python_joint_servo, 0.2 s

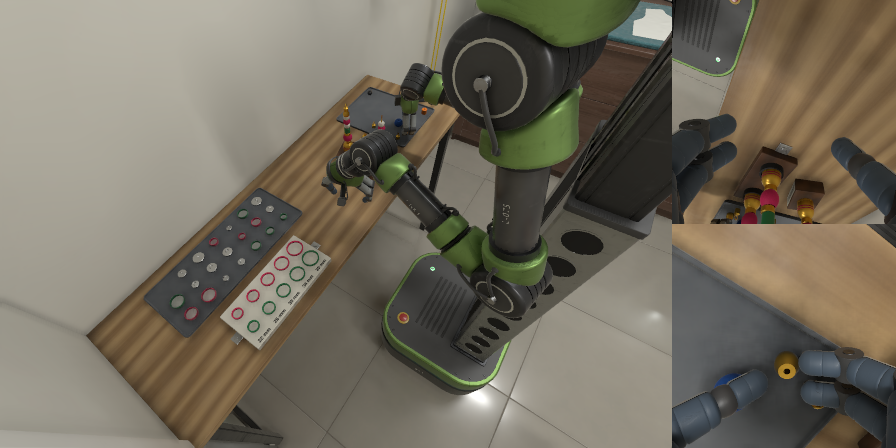R joints -4 -14 113 -34 -77 -121, 414 -259 844, 1 0 -100, -59 81 0, 21, tips 0 -19 129, 12 18 130, -12 18 131. L joints -13 -25 135 -12 -69 -140, 373 144 938, 10 -25 -96, 93 36 0, 71, tips 0 45 145, 12 -43 146, -12 -43 147. Torso joints 683. Base. Camera 29 603 1629, 38 -42 -82, -82 -57 -8
right.servo_j([-0.063, -0.243, 1.967, -0.589, -1.338, -2.113])
right.gripper.move(0.021)
right.move_thumb(0.000, -0.019, 0.129)
right.move_index(0.012, 0.018, 0.130)
right.move_middle(-0.012, 0.018, 0.131)
left.servo_j([-0.225, -0.441, 2.363, -0.207, -1.203, -2.442])
left.gripper.move(0.071)
left.move_thumb(0.000, 0.045, 0.145)
left.move_index(0.012, -0.043, 0.146)
left.move_middle(-0.012, -0.043, 0.147)
torso.move(0.683)
base.move(0.000, 0.000, 0.000)

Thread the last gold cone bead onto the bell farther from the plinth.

right.servo_j([-0.062, -0.245, 1.915, -0.598, -1.290, -2.081])
right.move_thumb(0.000, -0.020, 0.129)
right.move_index(0.012, 0.018, 0.131)
right.move_middle(-0.012, 0.019, 0.131)
left.gripper.move(0.072)
